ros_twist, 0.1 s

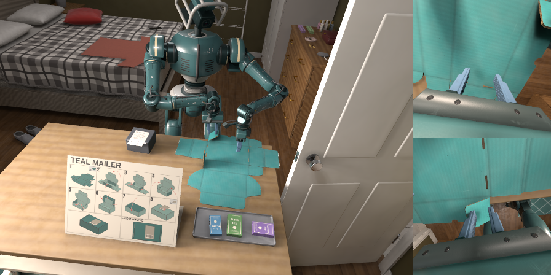R 325 89 53, 1 7 -100, -8 -99 -7, 28. L 443 216 54, -1 0 -100, -98 18 1, 55. Base. Camera 1552 -88 973, -78 9 -61, 7 100 7

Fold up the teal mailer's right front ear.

right_twist: {linear: {x: 0.101, y: 0.022, z: 0.046}, angular: {x: -0.10, y: -0.06, z: 1.42}}
right_gripper: {position: 0.068}
left_twist: {linear: {x: 0.061, y: 0.055, z: 0.135}, angular: {x: 0.01, y: -0.07, z: 1.03}}
left_gripper: {position: 0.015}
cmd_vel: {linear: {x: 0.000, y: 0.000}, angular: {z: 0.00}}
